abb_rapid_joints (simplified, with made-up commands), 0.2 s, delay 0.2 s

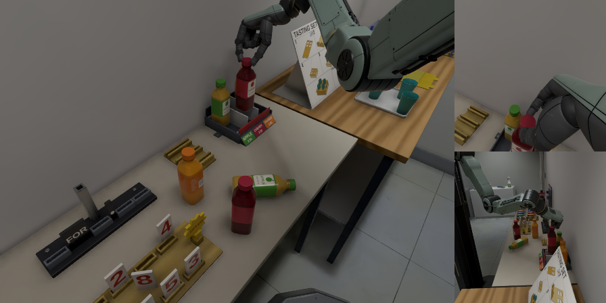R joints 33 33 75 43 -95 -30, 662 -179 247, -11 42 -90, 97 26 0, 12, tips 20 35 148, 21 79 150, 8 54 76, -14 52 67. Torso joints 780. Base. Camera 86 388 606, 56 -48 -68, -64 -77 2
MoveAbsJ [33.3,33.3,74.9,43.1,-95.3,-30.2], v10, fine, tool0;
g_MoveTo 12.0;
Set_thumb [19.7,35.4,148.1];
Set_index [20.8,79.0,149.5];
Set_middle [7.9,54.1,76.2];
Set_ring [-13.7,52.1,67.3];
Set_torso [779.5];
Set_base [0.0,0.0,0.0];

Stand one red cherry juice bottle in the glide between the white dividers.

MoveAbsJ [31.2,37.9,66.7,43.1,-91.7,-32.0], v200, fine, tool0;
g_MoveTo 0.0;
Set_thumb [22.6,55.3,142.1];
Set_index [23.8,59.1,143.5];
Set_middle [7.9,53.3,76.7];
Set_ring [-13.7,52.2,67.3];
